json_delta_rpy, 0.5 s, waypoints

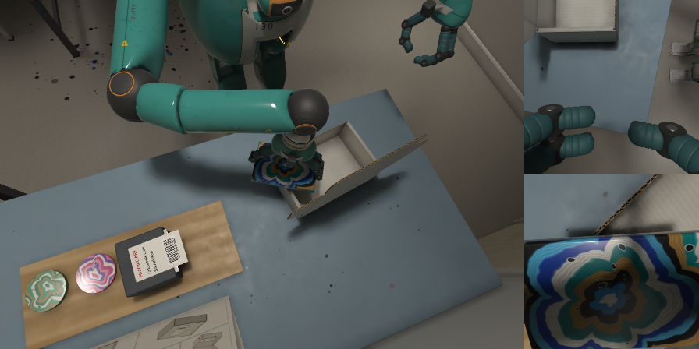R 489 -163 120, -1 -1 -100, 63 78 -1, 126, tips 0 -83 141, 12 81 142, -12 81 142. L 419 201 234, 13 -24 -96, -99 1 -14, 24, tips 0 21 130, 12 -20 131, -12 -20 130. Base. Camera 671 -354 742, -28 20 -94, 47 88 4

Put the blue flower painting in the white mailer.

{"right": {"position": {"x": 15.3, "y": 61.4, "z": -1.7}, "rotation": {"roll": 0.3, "pitch": -0.2, "yaw": 21.5}, "thumb": {"thumb_x": 0.0, "thumb_y": 13.2, "thumb_z": 5.5}, "index": {"index_x": 0.0, "index_y": -9.2, "index_z": 3.9}, "middle": {"middle_x": 0.0, "middle_y": -9.0, "middle_z": 4.0}}, "left": {"position": {"x": -0.1, "y": 0.2, "z": 0.1}, "thumb": {"thumb_x": 0.0, "thumb_y": -0.1, "thumb_z": 0.0}, "index": {"index_x": 0.0, "index_y": -0.1, "index_z": -0.1}, "middle": {"middle_x": 0.0, "middle_y": 0.0, "middle_z": 0.6}}}
